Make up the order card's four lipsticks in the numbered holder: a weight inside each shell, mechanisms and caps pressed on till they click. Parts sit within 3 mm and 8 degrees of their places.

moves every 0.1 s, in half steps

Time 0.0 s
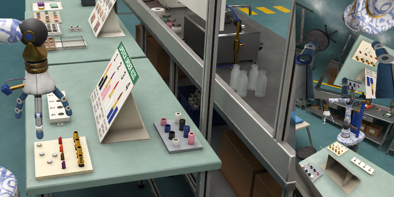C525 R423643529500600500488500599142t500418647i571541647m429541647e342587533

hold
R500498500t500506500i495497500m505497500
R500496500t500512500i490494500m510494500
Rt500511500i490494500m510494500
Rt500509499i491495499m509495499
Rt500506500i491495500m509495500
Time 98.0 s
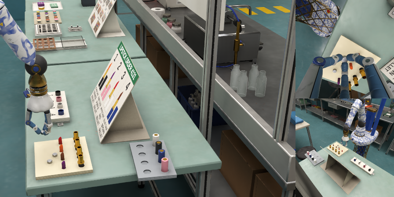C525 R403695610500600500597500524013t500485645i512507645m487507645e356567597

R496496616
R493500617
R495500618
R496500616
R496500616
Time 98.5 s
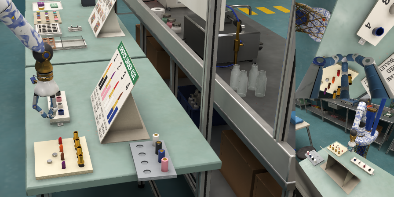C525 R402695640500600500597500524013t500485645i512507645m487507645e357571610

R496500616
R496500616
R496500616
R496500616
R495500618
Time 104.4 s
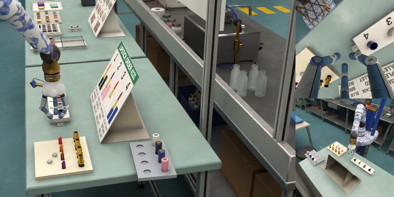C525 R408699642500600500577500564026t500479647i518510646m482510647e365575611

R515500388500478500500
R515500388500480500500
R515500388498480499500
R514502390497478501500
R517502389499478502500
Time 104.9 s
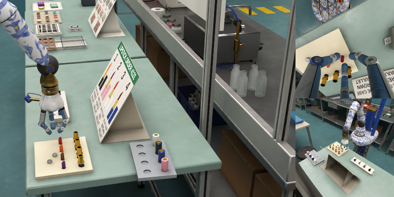C525 R412699612500600500563500577026t500479647i518510646m482510647e365572596

R516504391500478500500
R515506397498478499500
R511510416498482499500
R507518449
R504520477
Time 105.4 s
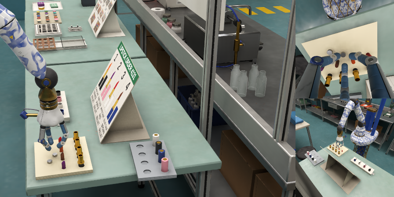C525 R414702592500600501552500585026t500479647i518510646m482510647e367573584

R501514494
hold
hold
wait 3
R500500500500498500500
hold
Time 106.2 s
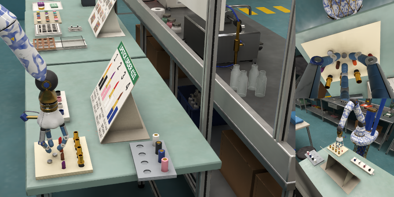C525 R414703591500600500552500586026t500479647i518510646m482510647e368574584

hold
R503512499
R507524497
R507530497
R503528499
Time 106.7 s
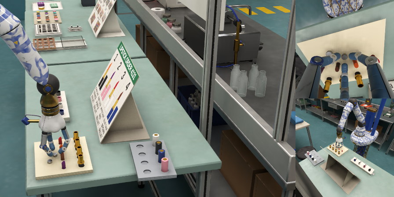C525 R416707591500600500551500586026t500479647i518510646m482510647e372576584

R498518499
hold
hold
Rm499500500
hold
Rt500498500
Rm498501501
Rt500498501
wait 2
Rt500504500i496498500m504498500
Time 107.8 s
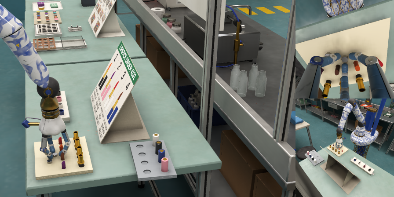C525 R415709591500600500551500586026t500479646i518510646m482511646e373577584

Rt500510500i491495500m508495500
Rt500503499i497499499m504498499
R499502502t500506497i493496496m508495496
Rt500508496i490494494m511494494
Rt500508497m510494495
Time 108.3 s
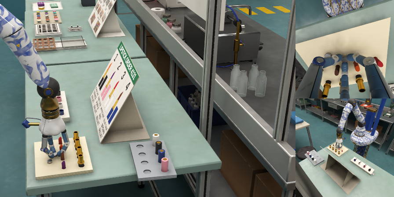C525 R415709591500600500551500586014t500485645i513507645m487508645e374577584

R500488500500506500500i491495496
R500468500500516500500
R497448517500522500500
R493434543500524500500
R491442574500524500500
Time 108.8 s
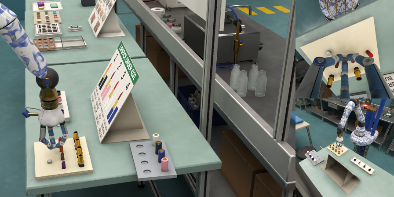C525 R415700595501600500563500578013t500485646i513507645m488507645e366572587

R489464596499524502500
R488484609501524503500
R487496616502524501500
R485500615500524500500
R485500615500524500500
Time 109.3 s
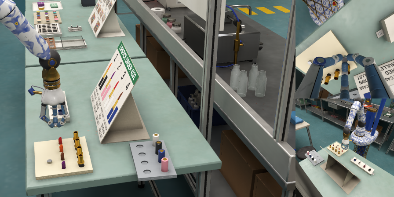C525 R412695622500600499578501562013t500485646i513507645m488507645e363571601

R485500615502524501500
R484500614502524501500
R485500615501524498500
R485500615501524498500
R485500615503524499500
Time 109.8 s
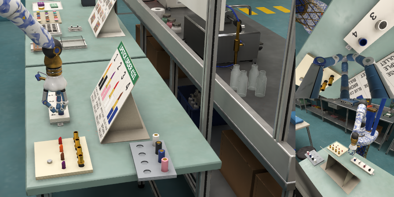C525 R408695653500600499590500544013t500485646i513507645m488507645e363576616

R485500615502522501500
R487502611500522500500
R487504604501524498500
R489512582503520499500
R495520548
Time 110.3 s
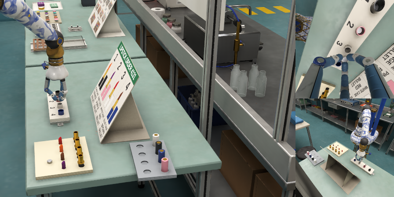C525 R405696678500600499597500526013t500485646i513507645m488507645e363584631

R499520521
R500512504
hold
hold
hold
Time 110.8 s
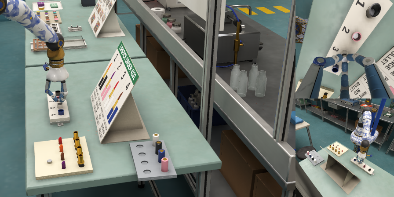C525 R405699682500600500597500524013t500485646i513507645m488507645e364586633

hold
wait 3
R499504497
R499508497
R498510499
R500508500
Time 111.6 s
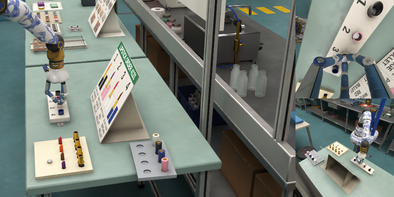C525 R405701682500600500597500524013t500485646i513507645m488507645e364586634

R500508500
R500508500i492495497m508494496
R500510500
hold
R500500500
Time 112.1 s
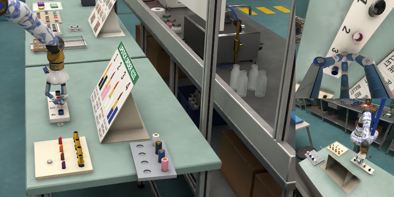C525 R405702682500600500597500524013t500485646i513506646m488507645e365587634

hold
hold
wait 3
R500490500
R500482500
R500470500
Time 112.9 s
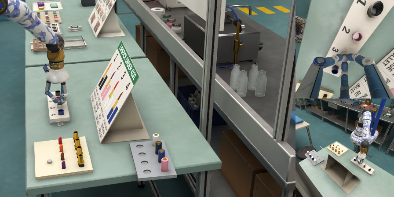C525 R405700682500600500597500524013t500485646i513506646m487507646e364586634

R499466497
R501468498
R500476500i492495495
R499486502
hold
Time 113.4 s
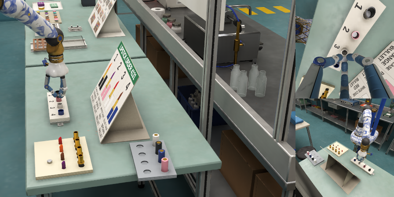C525 R405694682500600500597500524013t500485646i513506646m487507646e362583631

hold
hold
hold
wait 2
R501516498
R501530498
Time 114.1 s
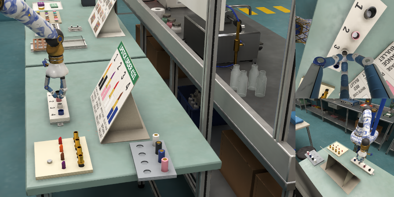C525 R405696682500600500597500524013t500485646i513506646m487507646e363584632

R502538501
R500534500
R500520500
hold
hold
hold
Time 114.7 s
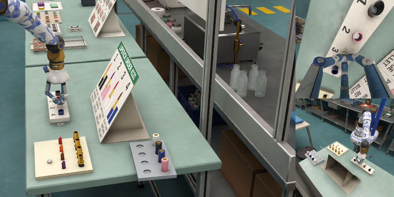C525 R405701682500600500597500524013t500485646i513506646m487507646e365587634

R500502500
R500504500
R500506500
R500506500
R500506500
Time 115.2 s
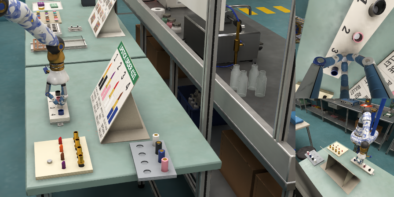C525 R405702682500600500597500524013t500485646i513506646m487507646e365588634

hold
R500498500
hold
hold
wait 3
R498500499t500504498i496497498m504498498
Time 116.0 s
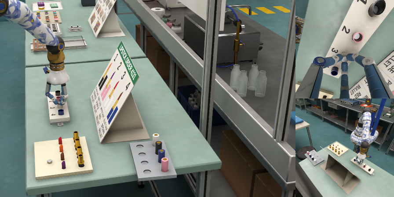C525 R405702682500600500597500524013t500485646i513506646m487507646e365588634

R498502499t500501500i499500500m501500500
Rt500499500i501500500m499500500
Rt500498500i501501500m498501500
Rt500498500i502501500m497501500
Rt500497500i502501500m497501500
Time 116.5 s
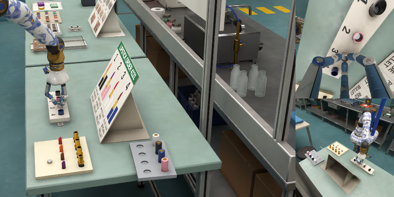C525 R405703682500600500597500524018t500483646i515507646m485508646e365588634

Rt500497500i503502500m497502500
hold
Rt500498500i502502500m498501500
hold
Rm499501500
Ri501501500m499501500
hold
Rm500501501
R501492494m500500501
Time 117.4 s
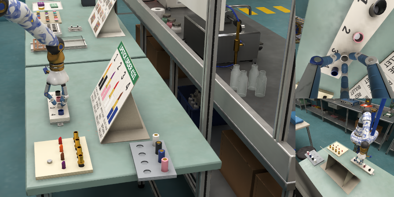C525 R405703682500600500597500524026t500479646i518510646m481511646e365588634

R501478487
R503472464
R505480433
R509490407
R508496396
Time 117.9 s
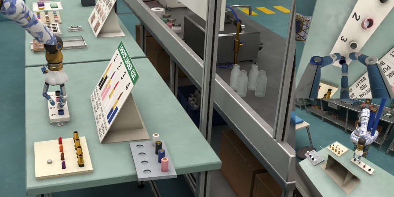C525 R406698670500600501597500524026t500479646i519510646m482511647e364581626

R509498391
R509500391
R509500391
R508500393
R509500391
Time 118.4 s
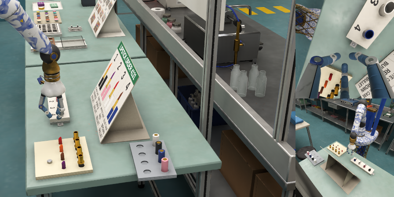C525 R408698641500600501597500524026t500479646i519510646m482511647e363574612

R509502391
R509502391
R508500393
R509500394
R509502394
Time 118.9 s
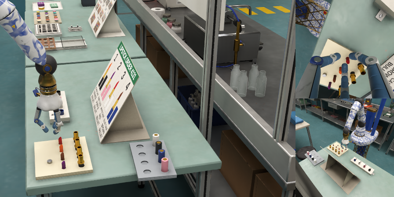C525 R410699613500600501597500524026t500479646i519510646m482511647e363571599

R509502391
R509500391498500499500
R508502396
R508508405
R506514427
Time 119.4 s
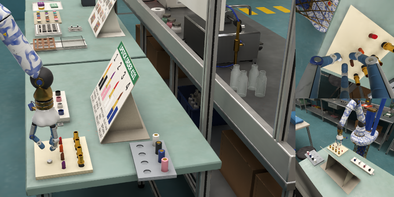C525 R412700586500600501597500524026t500479646i519510646m482511647e364571587

R504520458
R500520484
hold
R500502500
hold
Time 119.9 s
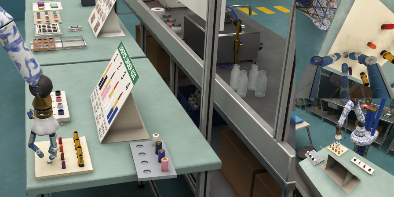C525 R412703580500600500597500524026t500479646i519510646m482511647e367573584

hold
hold
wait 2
R504512500
R506526501
R504532500
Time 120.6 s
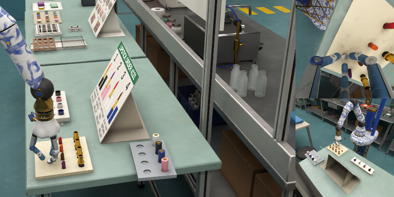C525 R413707580500600500597500524026t500479646i519510646m482511647e369574584

R503528499
R500516500
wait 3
Rm499501500
hold
hold
Rt500505500i496498500m505498500
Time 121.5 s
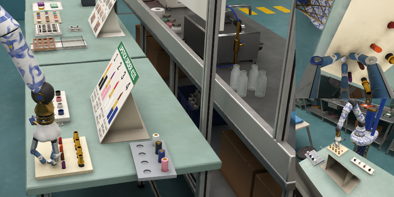C525 R413709580500600500597500524026t500479646i518511646m481510646e372576584

Rt500510501i491495501m509495501
Rt500502499i497498499m503498499
Rt500506497i492495496m508495496
Rt500508495i489494493m511494493
R498502499t500508497i490494495m510495495
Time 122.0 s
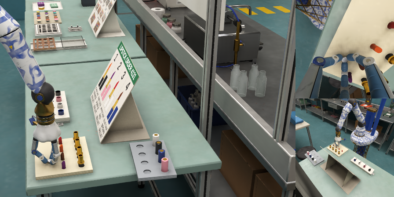C525 R413709580500600500597500524014t500486645i513507645m487507645e372577584

R500490500
R500470500m509495496
R499450513
R496436537i490495495
R496440565
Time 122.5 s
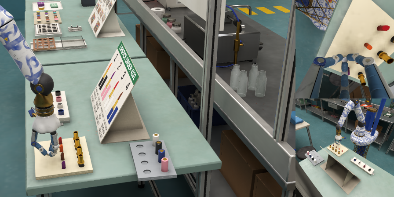C525 R413702582500600500597500524013t500486646i513507645m487507646e365572586

R495460590
R493482605
R495494611
R495498611
R493500610
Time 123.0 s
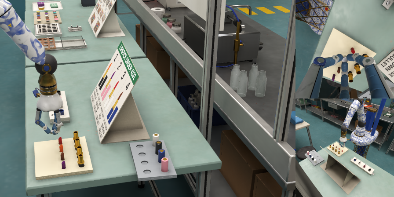C525 R411695610500600499597500524013t500486646i513507645m487507646e361570597

R493500610
R493500610
R495500611
R495500611
R493500610
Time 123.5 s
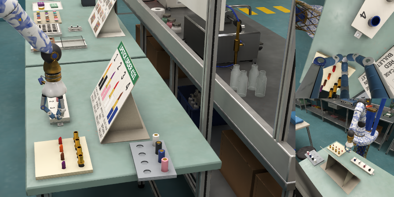C525 R410695639500600499597500524013t500486646i513507645m487507646e362573610

R493500610
R493502605
R495506599
R494512576
R497520545i490496495
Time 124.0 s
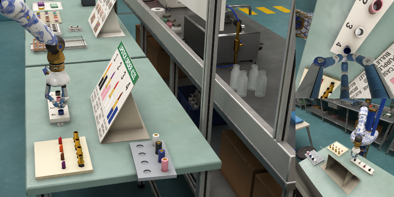C525 R409696663500600499597500524013t500486646i513507645m487507646e364580623

R499520518
hold
hold
hold
hold
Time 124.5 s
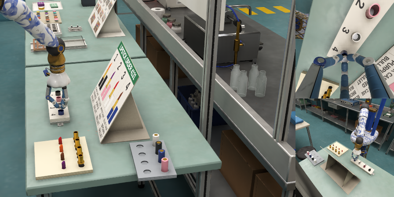C525 R409699667500600500597500524013t500486645i512508645m487507646e365581625

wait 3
R499502497
R498506496
R498508496
R498508499
R500508500
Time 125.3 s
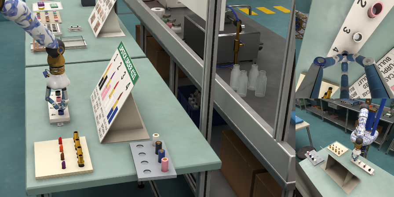C525 R408700666500600500597500524013t500486645i512508645m487507646e366582625

R500510500
R500510500
R500508500
R500506500
hold
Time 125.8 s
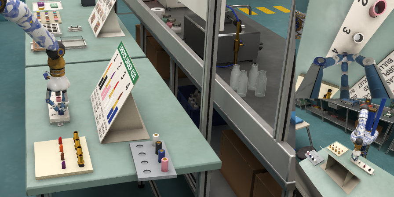C525 R408702667500600500597500524013t500486645i512508645m487507646e367583626

R500500500
hold
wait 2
Ri491495496m510495495
hold
Rt500505498i493496497m508496496
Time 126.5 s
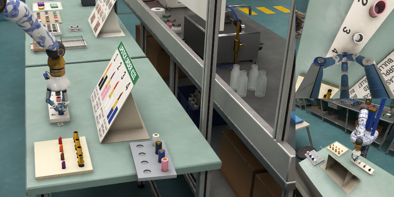C525 R408702667500600500597500524013t500486645i513507646m487507646e367583626

Rt500502499i497499498m503499498
Rt500499500i500501500m499500500
Rt500499500i501501500m499501500
Rt500498500i501501500m498501500
Rt500498500i502501500m498501500
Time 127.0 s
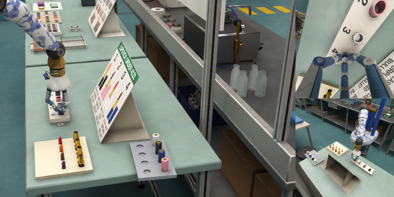C525 R408703667500600500597500524017t500484646i514508646m485508646e367583626

Rt500497500i502501500m498501500
Rt500497500i502501500m498501500
Rt500497500i503501500m498501500
Rt500497501m498501501
hold
Ri501501501m499501501
R499502497
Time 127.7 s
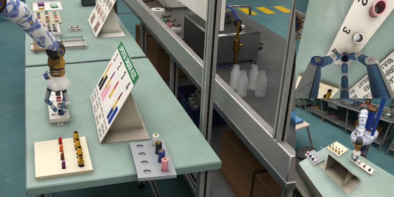C525 R408703667500600500597500524026t500479647i518510646m482510647e367583626

hold
R500498500
R501480498
R504462493
R514450469
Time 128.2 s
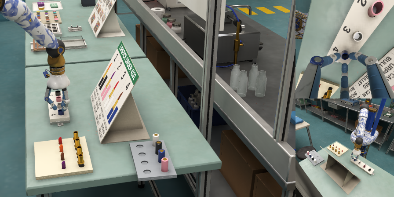C525 R409699666500600500597500524027t500479647i518511647m482511647e365581624

R527448444
R537462418
R545480405
R546494399
R546498399
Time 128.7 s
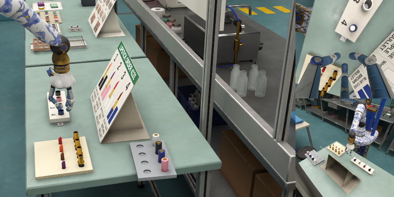C525 R417691648500600501597500524027t500479647i518511647m482511647e365576612

R547500398
R546500399
R545504405
R538508416
R526516441
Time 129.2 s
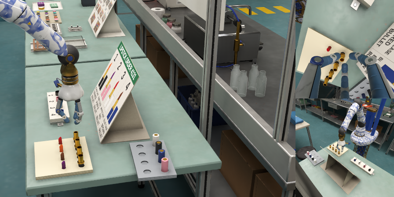C525 R428692622500600500597500524027t500479647i518511647m482511647e370576602

R513522470
R505516491
hold
hold
hold
R500500500
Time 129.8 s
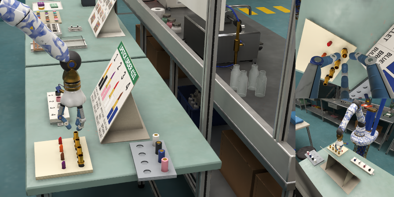C525 R431695616500600500597500524026t500479647i518511647m482511647e373578601

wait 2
R501510498
R501522498
R501534498
R500536500
R500532500
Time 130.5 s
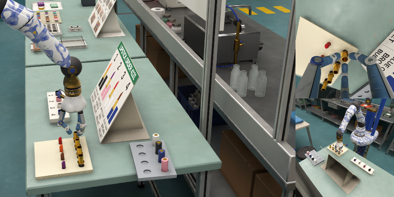C525 R431701616500600500597500524027t500479647i518511647m482511647e376581601

R500524500
R500514500
hold
hold
R498500499
hold
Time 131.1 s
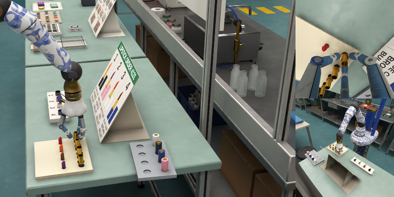C525 R431705616500600500597500524027t500479647i518511647m482511647e378582602

hold
hold
Rt500505500i495497500m505497500
hold
Rt500506500i495497500m505497500
Rt500505500i495497500m505497500
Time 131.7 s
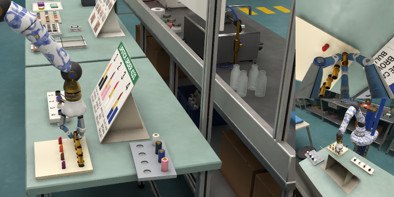C525 R431705616500600500597500524016t500484647i514508647m486508647e378582602

Ri497498499m503498499
Rt500504497i493496496m507496496
Rt500508495i488493492m512493492
Rt500512493i485491490m516491490
R500488500i486492491m515492491
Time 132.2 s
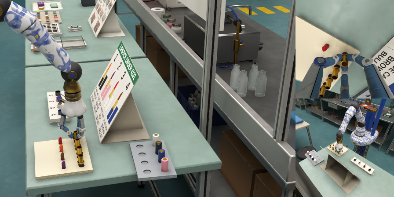C525 R431705616500600500597500524012t500485646i512507646m488507646e378582602

R500466500t500508496i491495495m510495495
R495444516
R485432540
R476438567i490494495m510494494
R469458591t500509496i489493494m512493494
